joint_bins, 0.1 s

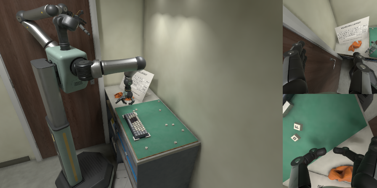R joints 95 25 -126 104 -55 -1 40, 465 -131 41, -3 3 -100, -58 82 4, 15, tips 0 -18 129, 23 103 129, 0 15 130, -23 103 129. L joints 31 143 50 132 -74 45 -128, 328 246 674, 75 15 -64, -17 -89 -41, 126, tips 0 76 145, 23 -74 147, 0 -74 147, -23 -74 147. Torso joints 846. Base. Camera -322 -1169 871, 59 64 -48, 74 -67 2

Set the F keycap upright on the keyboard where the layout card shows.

130 131 129 130 127 128 130 31 128 128 128 128 128 128 128 128 128 128 128 128 128 128 128 128 128 128 128 255 128 128 128 128 128 128 128 128 128 128 128 128 128 128 128 128
